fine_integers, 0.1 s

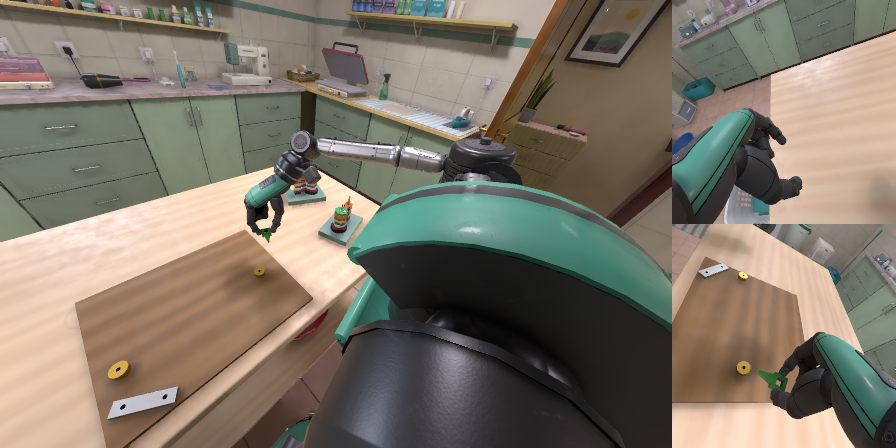R 417 -378 916, -7 6 -100, 62 78 1, 8, tips 15 31 124, 15 64 125, 7 44 66, -10 42 58, -22 41 53. L 550 303 1001, 0 -26 -97, -100 0 0, 31, tips 15 -15 124, 15 -79 125, 6 -44 74, -10 -40 66, -21 -39 60. Base. Head -61 36. Camera 103 -77 1295, 31 -71 -63, -87 -49 12
41746,-37774,91582,-10065,-28871,-544,786,1499,3126,12412,1539,6410,12491,687,4414,6563,-1034,4209,5832,-2169,4122,5261,54955,30266,100056,20841,-20816,2743,3088,1468,-1515,12407,1530,-7855,12503,629,-4351,7428,-957,-4041,6555,-2119,-3929,5954,0,0,0,-10631,6235

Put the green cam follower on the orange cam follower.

39716,-43687,92865,-12734,-27777,-552,0,1583,3807,12242,1624,5750,12321,681,4432,6623,-1049,4226,5822,-2125,4083,5279,54957,30275,100056,20850,-20820,2734,3121,1468,-1515,12403,1527,-7858,12500,630,-4352,7438,-960,-4047,6556,-2118,-3949,5925,5,-14,0,-10604,6229
